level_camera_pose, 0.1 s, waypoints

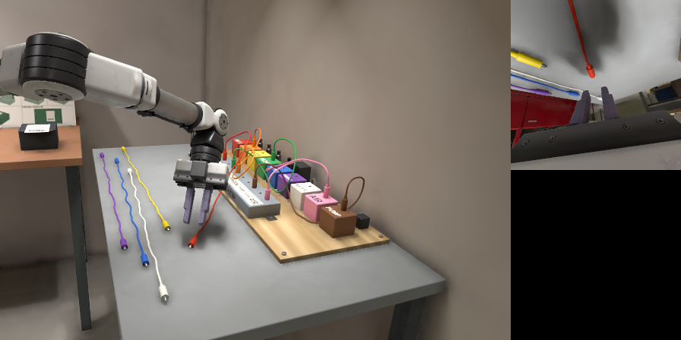R -104 381 757, -7 77 -64, 99 0 -11, 21. Base. Camera 443, 2 33 94, 100 -6 0
R474595439493577436599500489021 B500500500

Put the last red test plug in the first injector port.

R474601439493577437599499488021 B500501500
